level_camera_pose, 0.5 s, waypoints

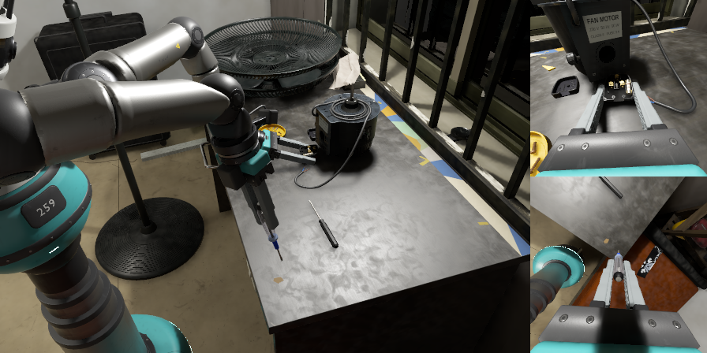R -27 500 485, 23 97 -7, 72 -22 -65, 16. L 82 684 900, 94 33 -1, 0 -2 -100, 48. Camera 698, -4 64 77, 100 6 0
R493625371523597493572478435016 L521671475594533499500498400048

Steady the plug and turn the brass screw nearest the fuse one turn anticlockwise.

R493625371523597493572478435000 L520665469594534498498498400042
